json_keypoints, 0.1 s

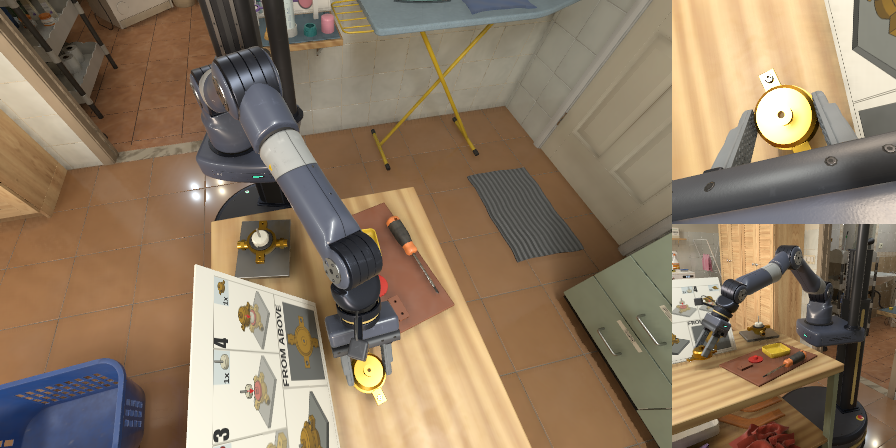R 701 414 921, 55 19 -82, 32 -95 0, 57. Base. Camera 774 362 1507, -53 -3 -84, -7 100 0
{"arm": {"points": [635.6, 391.8, 1019.1, 688.9, 450.4, 921.1, 713.5, 377.7, 921.1]}, "base": [0.0, 0.0, 0.000]}

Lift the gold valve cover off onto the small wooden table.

{"arm": {"points": [635.8, 390.9, 992.1, 690.4, 446.1, 894.1, 712.8, 380.0, 894.2]}}
